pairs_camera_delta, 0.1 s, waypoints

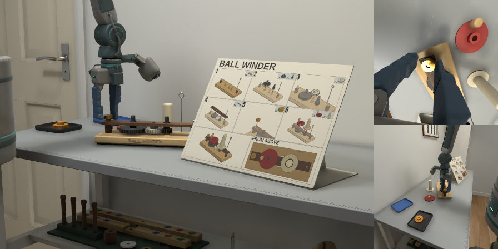R -230 -28 1798, 1 98 18, 77 -12 63, 40. Base. Camera 367, -1 -98 -18

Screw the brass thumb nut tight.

position x=-10 y=-1 z=+6 rotation rx=-0.4 ry=-39.3 rz=-6.8 | base forward=+1 left=+1 turn_left=+0.0
